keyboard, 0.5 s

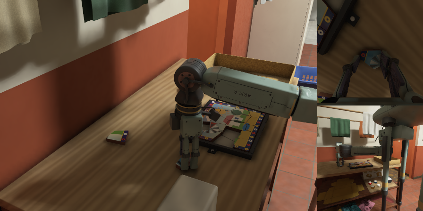R 78 535 708, 0 100 0, 19 0 -98, 53. Base. Camera 560, 0 47 88, 100 0 0

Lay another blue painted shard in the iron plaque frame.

> d10 r34 w29 q11 x6
